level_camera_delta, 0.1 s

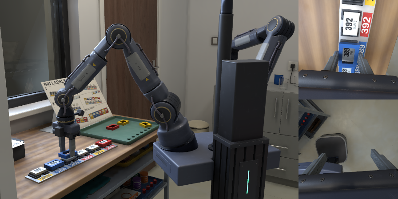R 434 300 1625, 0 100 0, 94 0 34, 110. L -326 474 1149, 0 100 0, 83 0 -56, 45. Base. Camera 523, 0 22 98, 100 0 0

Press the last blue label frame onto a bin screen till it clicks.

R500500500 L499511500500500500489 B500500500
